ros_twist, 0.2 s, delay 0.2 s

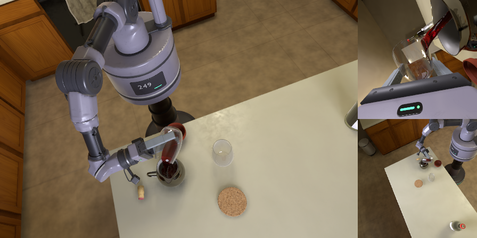R 486 25 182, 0 100 8, -25 8 -97, 82. Camera 880 49 918, -53 2 -85, 30 94 -17

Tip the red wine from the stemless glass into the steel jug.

twist: {linear: {x: 0.028, y: -0.023, z: 0.028}, angular: {x: 0.31, y: 0.38, z: -0.03}}
gripper: {position: 0.066}
